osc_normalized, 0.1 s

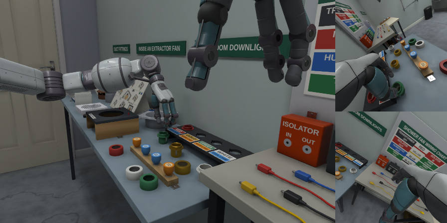R 552 -369 356, 0 0 -100, 100 0 0, 119, tips 21 -14 152, 30 130 154, 6 130 155. L 777 236 95, 1 -3 -100, -9 100 -3, 38, tips 22 -29 153, 30 -87 155, 5 -87 155. Base. Camera 332 -561 379, 49 83 -25, 86 -50 1

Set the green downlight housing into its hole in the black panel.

[0.000, 0.000, 0.000, 0.000, 0.000, 0.000, -1.00, 0.000, 0.000, 0.000, 0.000, 0.000, 0.000, 0.000, 0.000, 0.000, 0.000, 0.006, -0.056, 0.000, 0.000, 0.000, 0.54, 0.000, -0.019, 0.000, 0.000, 0.019, 0.000, 0.000, 0.019, 0.000, 0.000, 0.000, 0.000]
